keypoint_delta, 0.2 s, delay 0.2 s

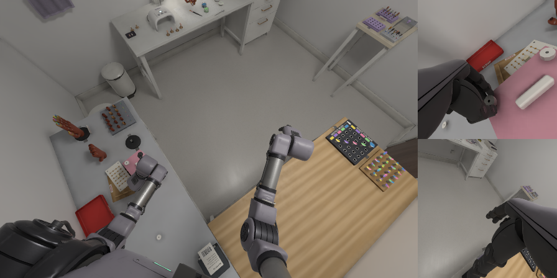R 336 737 279, 0 100 0, 38 0 93, 96, tips 15 -12 123, 26 105 124, 5 106 125, -16 106 122, -40 102 103. L -368 916 111, 0 100 1, 81 0 58, 16, tips 14 -28 125, 21 -59 126, 5 -60 125, -12 -43 55, -28 -40 51. Base. Camera 1052, 0 93 36, 100 0 0

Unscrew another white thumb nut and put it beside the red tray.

R500500500501500499501500499 L501500500486501492514501505t502486496i499509497m500505498r500500500l500500500 B500500500
